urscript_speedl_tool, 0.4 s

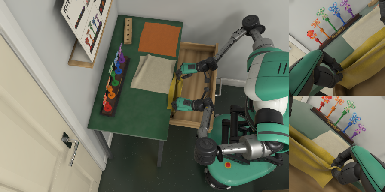R 187 1515 879, -34 94 2, -94 -34 7, 0, tips 17 40 122, 23 54 125, 6 53 124, -10 43 56, -22 42 51. L 153 1514 686, -34 94 9, 90 35 -26, 0, tips 17 -38 124, 24 -52 126, 7 -52 125, -10 -43 56, -22 -42 51. Base. Camera 2293, -2 89 45, 100 2 0

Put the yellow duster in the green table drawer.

speedl(in_tool([0.006, -0.060, 0.030, 0.00, 0.00, 0.00]), a=5) # right
rq_move(255) # right
set_thumb([0.000, 0.000, 0.000]) # right
set_index([0.000, 0.000, 0.000]) # right
set_middle([0.000, 0.000, 0.000]) # right
set_ring([0.000, 0.000, 0.000]) # right
set_little([0.000, 0.000, 0.000]) # right
speedl(in_tool([0.005, 0.062, 0.029, 0.00, 0.00, 0.00]), a=5) # left
rq_move(255) # left
set_thumb([0.000, 0.000, 0.000]) # left
set_index([0.000, 0.000, 0.000]) # left
set_middle([0.000, 0.000, 0.000]) # left
set_ring([0.000, 0.000, 0.000]) # left
set_little([0.000, 0.000, 0.000]) # left
set_base([0.000, 0.000, 0.000])
